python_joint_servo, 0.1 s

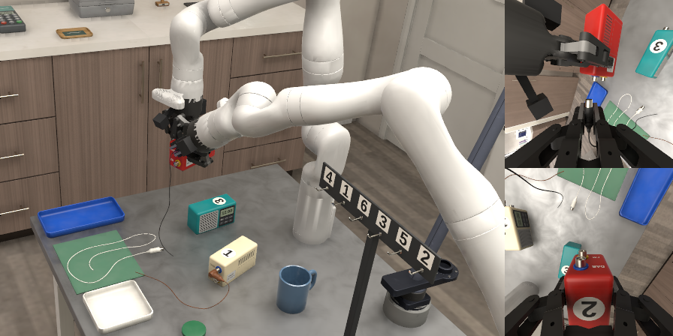R joints 6 12 41 113 -9 59 -115, 362 -488 221, 0 1 -100, 43 -90 -1, 49. L joints 61 43 3 69 -40 24 -58, 409 -397 278, 17 -75 -64, -40 54 -74, 11. Camera 877 793 994, -42 -75 -51, -90 43 10
right.servo_j([0.102, 0.210, 0.711, 1.973, -0.165, 1.021, -2.015])
right.gripper.move(0.049)
left.servo_j([1.060, 0.746, 0.052, 1.209, -0.695, 0.423, -1.005])
left.gripper.move(0.011)

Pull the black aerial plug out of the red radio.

right.servo_j([0.040, 0.328, 0.707, 2.018, -0.267, 0.887, -1.985])
right.gripper.move(0.040)
left.servo_j([1.060, 0.747, 0.053, 1.208, -0.694, 0.425, -1.005])
left.gripper.move(0.000)
